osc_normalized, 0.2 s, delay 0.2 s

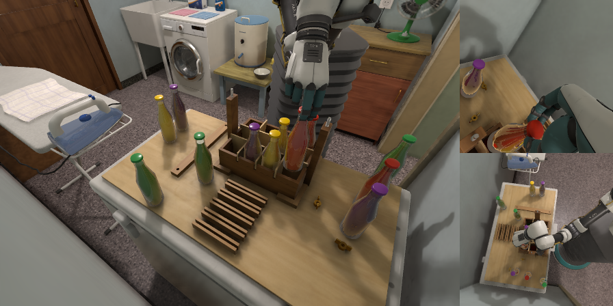R 565 -213 1143, -2 -1 -100, 98 -20 -2, 19, tips 14 26 124, 23 59 125, 6 61 125, -10 43 56, -22 42 51. Base. Camera 974 -381 1425, -71 0 -70, 2 100 -3

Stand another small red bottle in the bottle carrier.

[0.002, -0.004, -0.004, 0.000, 0.000, 0.000, 0.91, 0.000, 0.000, 0.000, 0.000, 0.000, 0.000, 0.000, 0.000, 0.000, 0.000, 0.000, 0.000, 0.000, 0.000, 0.000, 0.000, 0.000, 0.000]
